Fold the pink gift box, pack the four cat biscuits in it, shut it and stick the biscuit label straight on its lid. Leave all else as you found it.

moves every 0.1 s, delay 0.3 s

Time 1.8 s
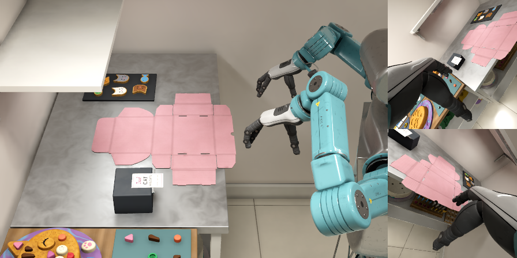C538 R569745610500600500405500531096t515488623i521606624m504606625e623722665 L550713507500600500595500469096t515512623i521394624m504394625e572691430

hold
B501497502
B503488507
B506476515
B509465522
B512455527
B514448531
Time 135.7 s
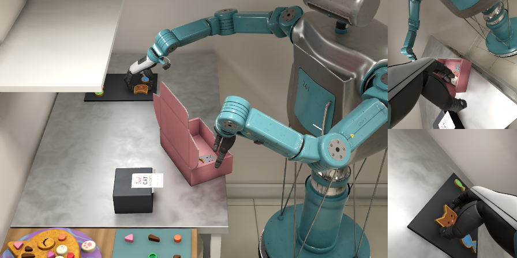C538 R450782680499600505400499499051t515512624i521577625m504579625e533734723 L518746536473596490490487401062t515491624i521415625m504415626e588727517

Rt501512499i500494499m500496499
R501499501i500493499
R501494500t500511499i500492499m500495499
R500485500
R500481500
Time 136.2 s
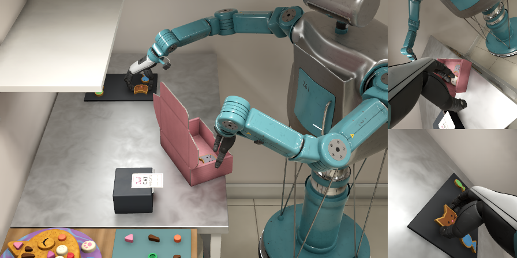C538 R450782680499600505400499499049t515514624i521577625m504578625e533734723 L518746536473596490490487401062t515491624i521415625m504415626e588727517

R500487500
R500495500
hold
hold
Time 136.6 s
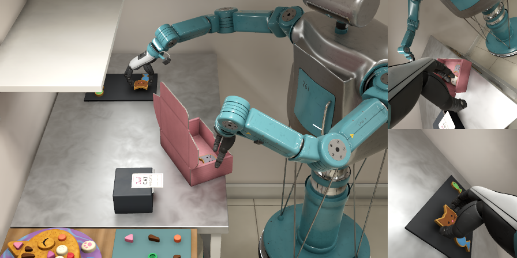C538 R450776680499600505400499500048t515514624i522577625m504578625e532732723 L518746536473596490490487401062t515491624i521415625m504415626e588727517

R501480497500498500500
R504461491500494500500
R513464477500484500500
R522478462500475499500e499492501
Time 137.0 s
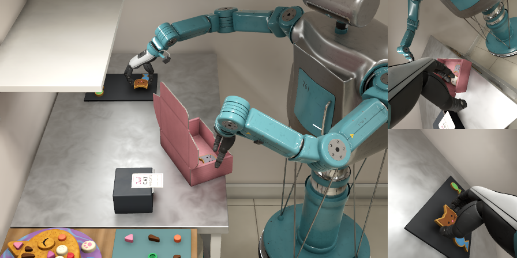C538 R450772679499600505400500498048t515514624i522577625m504578625e532731723 L518746536473596490490487401062t515491624i521415625m504415626e588727517

R526488455500470499500
R527493453500468499500
R527495453500468499500
R526495453500469500500
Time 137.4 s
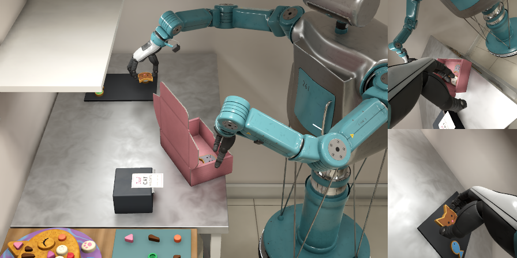C538 R458761665498600505406500467048t515514624i522577625m504578625e531728723 L518746536473596490490487401062t515491624i521415625m504415626e588726517

R526495453499469500500
R526495453499469499500
R526494454500469499500
R527495453500469499500
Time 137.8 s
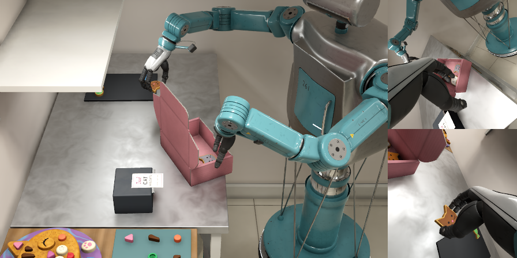C538 R470759645496600504431500427048t515514624i522577625m504578625e528730718 L518746536473596490490487401062t515491624i521415625m504415626e588727517

R528497452500469499500e485502469
R530498451500469499500
R532499450500469499500
R533501450500470499500
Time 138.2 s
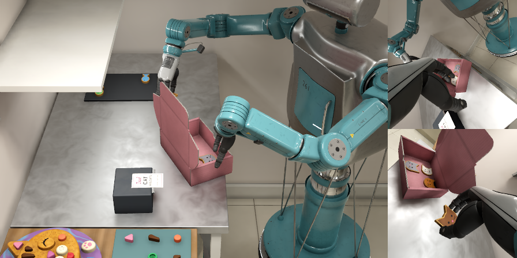C538 R484757622496600502477501403048t515514624i522577625m504578625e522732706 L518746536473596490490487401062t515491624i521415625m504415626e588727517

R534505450500472500500
R532511454499474500500
R524529467499481499500
R514545483500490499500
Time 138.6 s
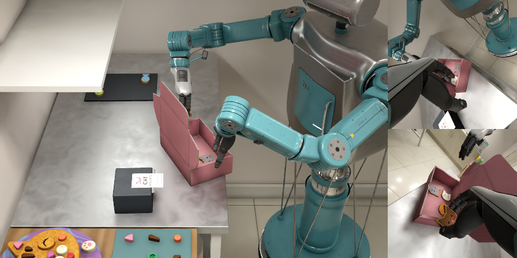C538 R497757603496600501516502401048t515514624i522577625m504578625e517733688 L518746536473596490490487401062t515491624i521415625m504415626e588727517

R506548494
R502541498
R501530500
R500520501
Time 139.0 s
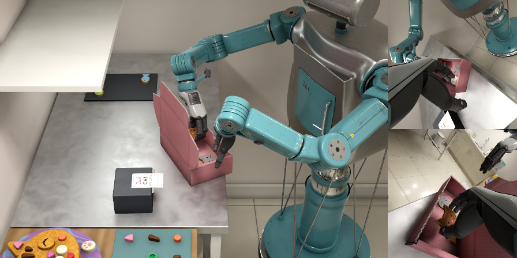C538 R504773594497600500534501406048t515514624i522577625m504578625e519741680 L518746536473596490490487401062t515491624i521415625m504415626e588727517

R499510501
hold
hold
R500500500t501509499i499495499m500497499 L493502516500496500500
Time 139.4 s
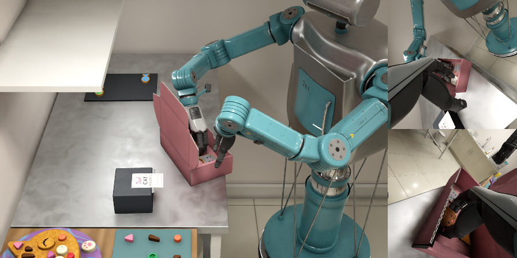C538 R504783594497600500534501406048t515514624i522577625m504578625e521746680 L518746536473596490490487401062t515491624i521415625m504415626e588727517

Rt500503500i500498500m500499500 L484503529500492499500
R500499500t500499500i500501500m500501500 L473501523500493499500
Rt500499500i500501500m500501500 L466498507500496500500
R500499500t500498500i500502500m500502500 L471498498
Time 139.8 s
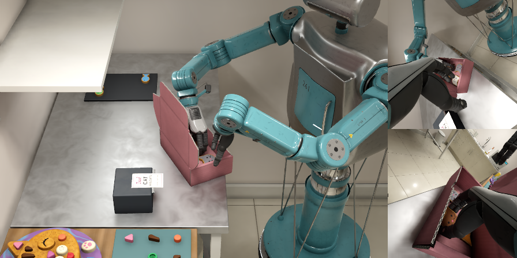C538 R504783594497600500534501406049t515513624i522577625m504578625e521746680 L514746543474596488497487401062t515492624i521415625m504415626e585727519

R500498500t500498500i500503500m500503500 L480498496500499501500e489478512
R500497500t500495500i500507500m500506500 L490498497
R500493500t500497500
R500477500e494487501
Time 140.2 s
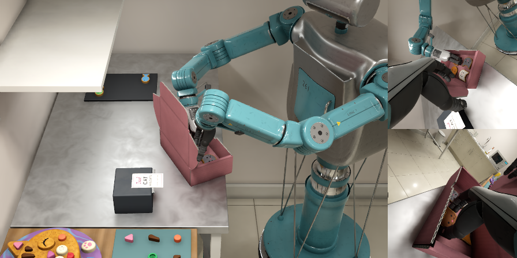C538 R504782594497600500534501406053t515511625i522579625m504580625e521745680 L503746543475596488500487401062t515492624i521415625m504415626e577719528

R499458500500499501500
R497446503500497502500 L500500500
R493444508500493502500
R481453518499486506500
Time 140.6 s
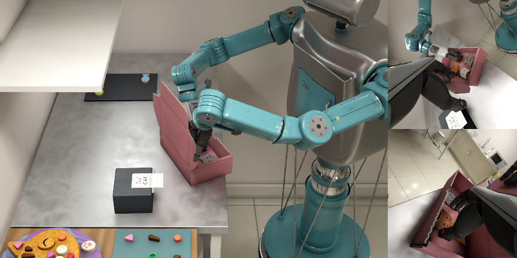C538 R504773594496600500534501406062t515508625i522585625m504585625e519740680 L502746542474596488500487401062t515492624i521415625m504415626e577717528

R471465527498478510500
R465477533498473512500
R461485533499472512500
R457489520499477510500
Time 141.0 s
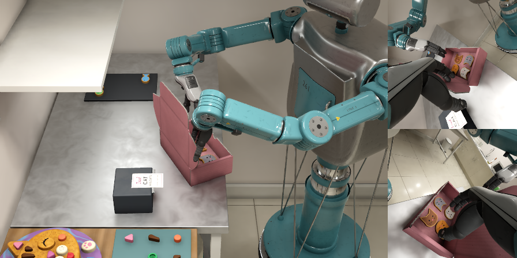C538 R496752601487599497552504415062t515508625i522585625m504585625e515730680 L502746542474596488500487401062t515492624i521415625m504415626e577717528

R456490505499483508500
R464494494500491505500
R476497489
R488499492501500501500
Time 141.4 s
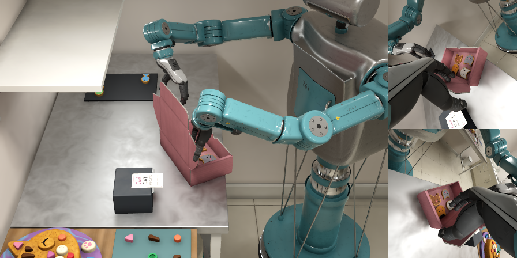C538 R478747609476596487577511437062t515508625i522585625m504585625e514721675 L502746542474596487500487401062t515492624i521415625m504415626e577718528

hold
hold
hold
hold
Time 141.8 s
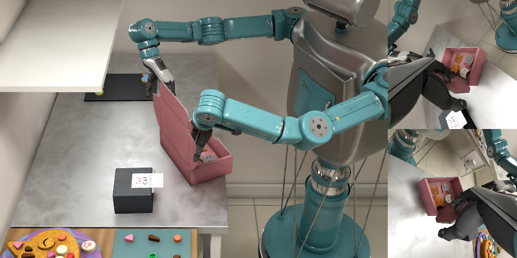C538 R471746606475596487578512439062t515508625i522585625m504585625e514715666 L502746542474596487500487401062t515492624i521415625m504415626e577717528

hold
R503500493500499501500t501505500i500495500m500495500 L497500506500501500500t500494500i500505500m500505500
R506500487500498501500 L494500512499501500500
R506500487t500505500i500495500m500495500 L494500513499501500500t500494500i500505500m500505500
R505500491t500504500i500495500m500495500 L496500510t500496500i500505500m500506500
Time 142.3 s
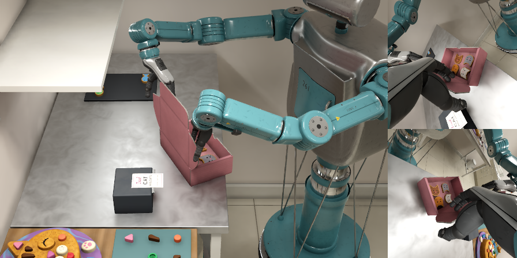C538 R472746605474596487578513439060t515509625i522584625m504584625e514715665 L502746543474596488499487401060t515491624i521416625m504416626e577717529

R504499495500502500500t500504500i500495500m500495500 L499499506501498501500t500496500i500505500m500506500
R502499499499505499500t500499500i500495500m500495500 L501499502501495501500i500505500m500506500
R503499502496513499500i500495500m500495500 L504499500503487502500t500502500i500505500m500506499
R505499503493521499500i500495500m500495500e498518537 L505499502505479504500i500505500m500506499
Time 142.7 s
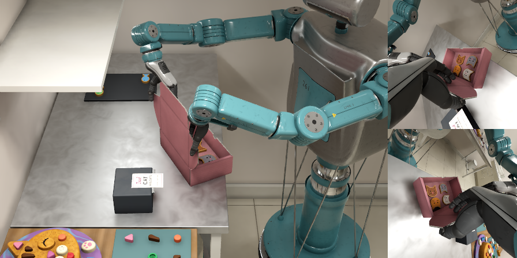C538 R474745601474596488578513439047t515515625i522577625m504577625e515716663 L500745548474596487501487401046t515484624i521423625m505423626e575717531

R507498504491526499500i500495500m500495500 L507498503507474506500i500505500m499506499
R508498502490527498500i500495500m500494500 L507498505507473507500i500505500m499506500
R508498500490527498500i500495500m500494500 L506498506508473506500i500505500m499506500
R508498498490528498500i500495500m500494499 L503498507508473506500i500505500m500506499
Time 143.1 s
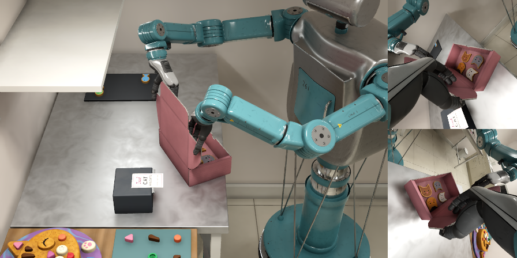C538 R476745602472595487560507420045t513512624i521571625m504574626e514722676 L502745549472595486527493404044t514487624i521429625m505427626e582726523

R507499497490527498500i500495500m500493499 L502498508508473506500i500505500m500507499e515515489
R507499497490524498500i500495500m499494499 L502499508508475506500i500505500m500506499
R506499496491520498500i500495500m499495500 L501500508507480506500i500506500m499505500
R506499495493515499500i500495500m500495500 L499499508505485505500i500506500m499504500
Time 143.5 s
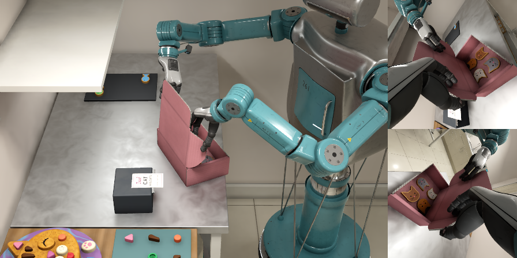C538 R479744601468594485524493403039t513512624i521565625m505567625e516729688 L504744552469594484562507422037t513487624i521435626m505434625e589734517

R505500495495511500500i500495500m500496500 L499500508503489504500i500506499m500504500
R505501495496508500500i500495500m500495500 L500501507502492503500i500506499m500504500
R504501496497506501500i500494500m500495500 L500501506501495503500i500505500m500504500
R503501496498504501500i500494500m500496500 L499501506501496503500m500504500
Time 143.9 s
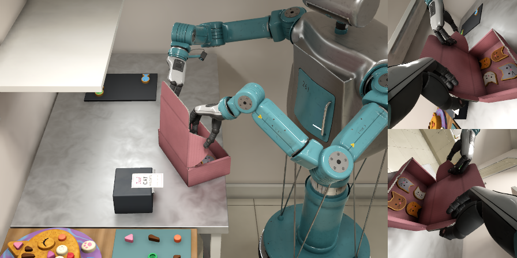C538 R482744600466592483500482402034t513511624i521559626m504561625e517732692 L504744555466593483578518440032t513488624i521442625m504441625e592738517

R503501496498503501500i500494500m500495500 L499501505501497502500i500504500m500504500
R503501496499502500500m500495500 L499501504i500504500m500504500
R501501497m500495500 L498501503500498500500t502494500i500502500m500502500
R500501498499501500500t502515499i499493497m500499499 L498501502t502485499i500505498m500501499
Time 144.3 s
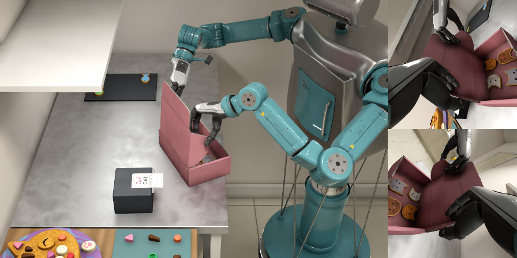C538 R483744598464591482494478403029t513510624i522552626m504555625e518734693 L503744557464591482581522445027t513489624i521447625m504445625e592740517

R500501499499501500500t503525496i498488494m500497497 Lt503475496i499510494m500504497
Rt504531493i498485492m500495496 Lt503471493i499514492m500506496
R500500499t503523494i499490495m500496497 Lt503478494i499509495
Rt502516496i499492497m501493498 Lt502486497i500508498m501506499
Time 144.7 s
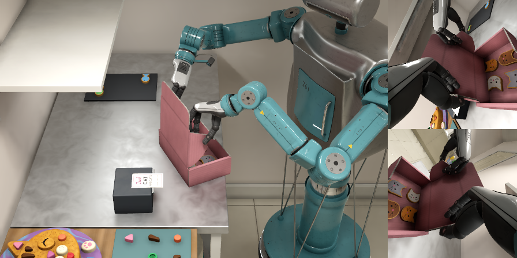C538 R484744597463591482492478403012t514520624i520544623m504551624e518734692 L503744558464591482582521446011t514478624i521454623m504448624e591740518

Rt502516496i499490496 Lt503485496i500509497m501507498
Rt503517495i499489494m500492497 Lt503483495i500511495
Rt503523493m500489496 Lt504479494i499512494m500510497
Rt504524493i499492496 Lt504478493i498510494
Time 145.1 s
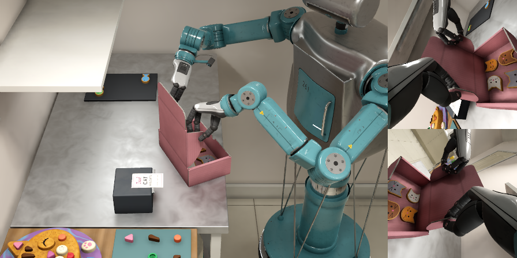C538 R484744597464591482492478403001t514528623i520539621m505549624e518734692 L503744558464591482582522446001t514470623i519458622m505451624e591740518

L500500500t504477493m501511496
Ri499490495m501489495 Lt505476492i498509495
R500501501 L501501500500499501500
R504504502498500504500 L504504502499500504500
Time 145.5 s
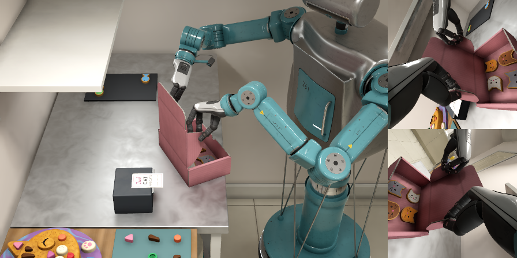C538 R484744597463591482493478403000t514528623i520539621m504548625e518734692 L503744558464591482581522446000t514470623i521459622m506453625e591740518

R509508504496500509500 L508508504496500509500i498511494m497511494
R513512507493501514500 L514512506493500514500
R516516509491501519500 L517516508491499519500
R518520509490500522500t505523493m499489494 L518519509489499522500
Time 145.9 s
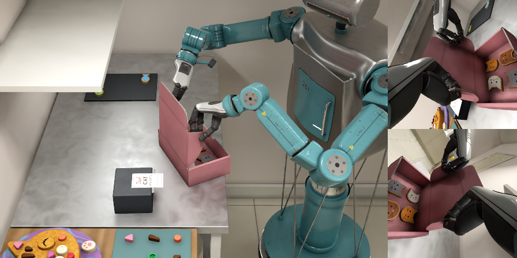C538 R485745598458588479494474404000t514529623i520540621m506547625e519736695 L505745559458588479580526446000t514470623i521459622m507453625e594743517

R519522509489500524500 L518522509489500524500t506477492m499512493
R517525508488500524500 L517524507489500525500
R515525508488500523500 L516525507489500524500
R513525507490500520500 L513525506490500520500
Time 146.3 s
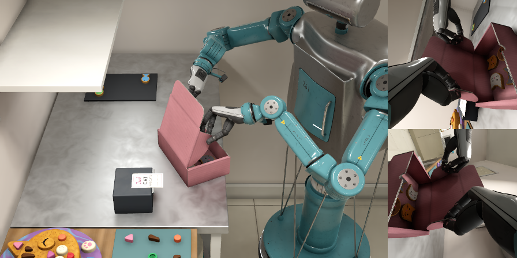C538 R492751601433567467504460409000t513529623i520539621m504547626e529748708 L511751562433567467570541441000t513470623i520459622m506453626e607756517

R510524505493501515500t507523492i499491495m502489493 L511524505492499514500t508477492
R506521504496501508500 L507521503496499508500
R504517503 L504517502
R502513501t507522492m501488493 L502512500
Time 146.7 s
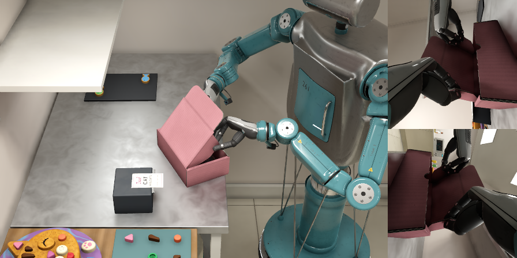C538 R497759603418540459518450415000t512529624i520539621m504547626e546764713 L516759565418540460556550434000t513470623i520459622m505452626e623771523

R501509500 L501509499
hold
R499502501
Rt509523492i499492495
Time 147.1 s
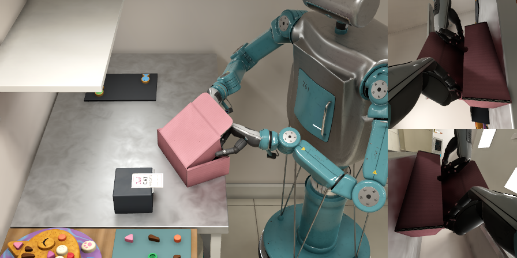C538 R499764604417537459519449416000t512529623i520539621m504547625e552768713 L518764565417537459555550433000t513470623i520459622m505453625e627774526

hold
hold
Lt506483495i499507496m500509495
Lt502495499i500502499m500503499
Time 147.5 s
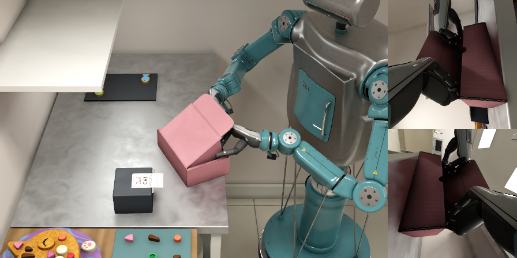C538 R499765604417537459520450416000t512529623i520539621m503547625e552768713 L518764565416537459555550433000t513470623i520459622m505453625e627774526

Lt500501500i500499500m500499500
L500501499i500499501m500499500
Lt501501499i500498501m500498499
Rt510523492i499492496 Lt502501499i500497501m500498499
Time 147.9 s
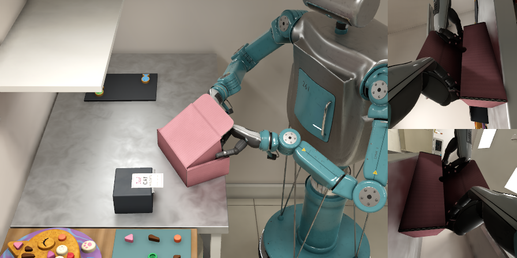C538 R499765604417537459520450416000t512529623i520539621m503547625e552768713 L518765565417537459555550433001t512472624i520459622m505452626e628774526

Lt502504500i500491502m500492500
Lt503509501i500480503m500482500
L500500500t504516501i501471503m500479500
Lt504522500i501474501m500481500
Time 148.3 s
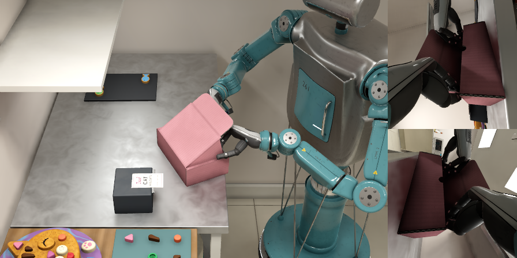C538 R498765604417537459519450416000t513529623i520540622m503546625e552768713 L518765565417537459555550434008t513475623i520456623m505448625e628774526

Lt504525499i500480500m499482500
Lt503525497i500480499m499482500
Lt501515499i500480500m499481500
Lt498509500i500480500m500478500
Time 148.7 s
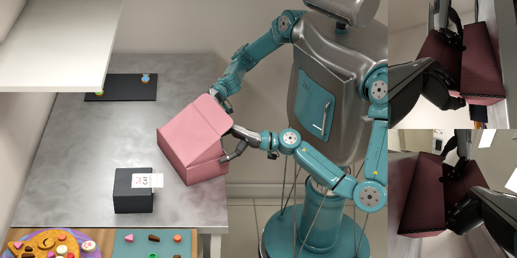C538 R498765604417537459519450416000t513529623i520540622m503546625e552768713 L518765565417537459555550434058t517497624i521425626m505423625e628774526

Lt498502501i500483499m500477498
Lt498500500m500479497
Lm499484497
hold
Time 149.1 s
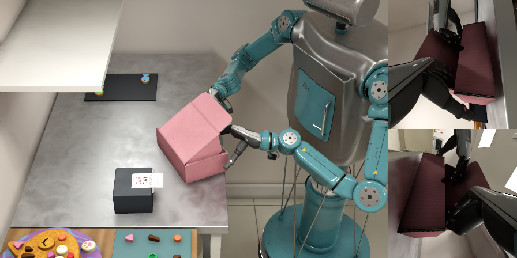C538 R498764604416537459519450416000t514529623i520540622m504545624e552768713 L518765565417537459555550434096t516513623i521399625m505398625e628774526

Lm499496499
Lm499500500
Lm499502501
Lm499504501
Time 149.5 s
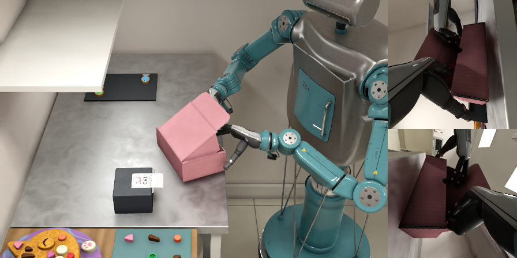C538 R498765604416537459519450416000t514529623i520540622m504545624e552768713 L518765565417537459555550434096t515512623i521395624m504385623e628774526

Lm499504501
Lm499505501
Lm499504501
Lm499504501
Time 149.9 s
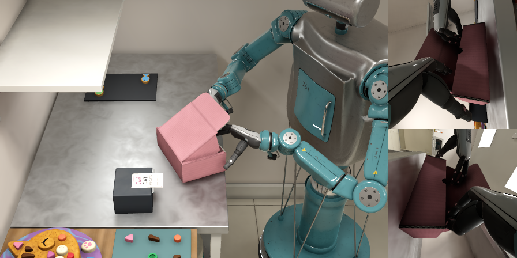C538 R498765604417537459519450416000t514529623i520540622m504545624e552768713 L518765565417537459555550434096t515512623i521395624m504388624e628774526

hold
Lm500502500
hold
Lm501500500
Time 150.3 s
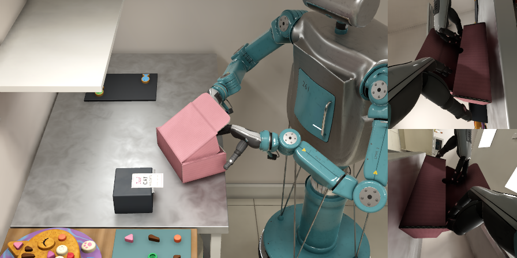C538 R498765604417537459519450416000t514529623i520540622m504545624e552768713 L518765565417537459555551434096t515512623i521395624m503394625e628774526

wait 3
Rt510523492m502490493
hold
hold
L501500499
L502500499
L503500499
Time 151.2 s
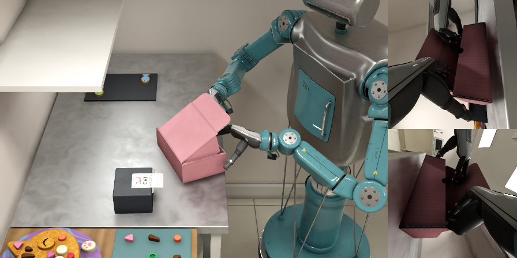C538 R498765604417537459519450416000t514529624i520540622m504545624e552768713 L518765565417537459555551434096t515512623i521395624m504394625e628774526

L506499500
L512497502
L519494506
L525493504500499499500
